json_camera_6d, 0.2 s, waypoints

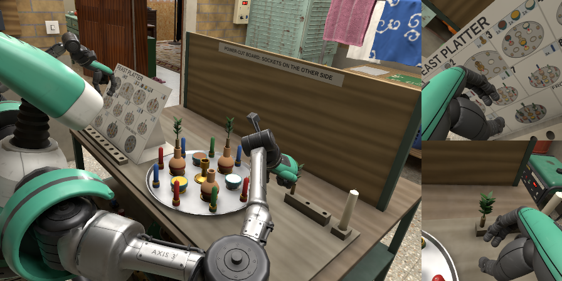R 181 112 899, -15 62 77, 98 -3 21, 23, tips 15 28 125, 24 66 125, 6 66 126, -9 40 66, -22 39 60. L -410 -183 1214, -8 89 44, -67 28 -69, 25, tips 15 -27 124, 23 -67 126, 7 -67 125, -10 -40 66, -22 -39 60. Base. Camera 620, 7 -89 -45
{"right": {"position": [0.181, 0.112, 0.899], "rotation": [-0.151, -0.785, 0.600, 0.977, -0.028, 0.209], "gripper": 0.023, "thumb": [0.015, 0.028, 0.125], "index": [0.024, 0.066, 0.125], "middle": [0.006, 0.066, 0.126], "ring": [-0.009, 0.040, 0.066], "little": [-0.022, 0.039, 0.060]}, "left": {"position": [-0.410, -0.183, 1.214], "rotation": [0.739, 0.355, -0.573, -0.669, 0.281, -0.688], "gripper": 0.025, "thumb": [0.015, -0.027, 0.124], "index": [0.023, -0.067, 0.126], "middle": [0.007, -0.067, 0.125], "ring": [-0.010, -0.040, 0.066], "little": [-0.022, -0.039, 0.060]}, "base": [0.000, 0.000, 0.000]}

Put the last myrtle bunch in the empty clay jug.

{"right": {"position": [0.232, 0.119, 0.901], "rotation": [-0.109, -0.786, 0.608, 0.986, -0.007, 0.167], "gripper": 0.023, "thumb": [0.015, 0.027, 0.125], "index": [0.024, 0.066, 0.126], "middle": [0.006, 0.066, 0.126], "ring": [-0.010, 0.040, 0.066], "little": [-0.021, 0.039, 0.059]}, "left": {"position": [-0.410, -0.183, 1.214], "rotation": [0.739, 0.355, -0.573, -0.669, 0.280, -0.689], "gripper": 0.026, "thumb": [0.015, -0.027, 0.124], "index": [0.024, -0.067, 0.126], "middle": [0.007, -0.067, 0.126], "ring": [-0.010, -0.040, 0.066], "little": [-0.021, -0.039, 0.059]}, "base": [0.000, 0.000, 0.000]}
